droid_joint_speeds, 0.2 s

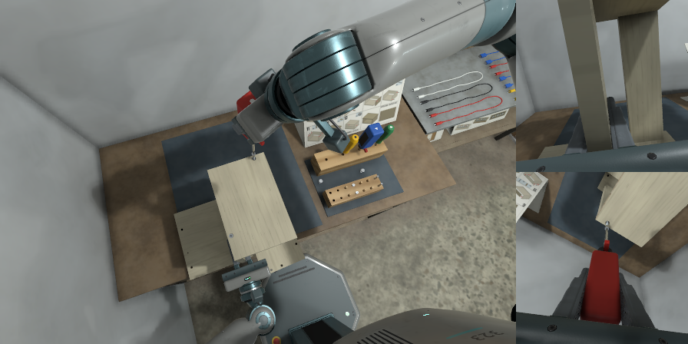R joints 107 9 -83 110 81 -86 77, 553 114 1375, 44 21 -87, -43 90 0, 42. L joints -2 46 -71 124 98 75 101, 423 220 1030, 100 2 1, 2 -100 0, 18. Torso joints 929. Base. Camera 292 183 1810, 33 -11 -94, -31 -95 0

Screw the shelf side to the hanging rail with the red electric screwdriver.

[-0.01, -0.01, -0.01, -0.01, -0.01, 0.01, 0.00, 0.75, 0.00, 0.00, 0.00, 0.00, 0.00, 0.00, 0.00, 1.00, -0.001, 0.000, 0.000, 0.00]
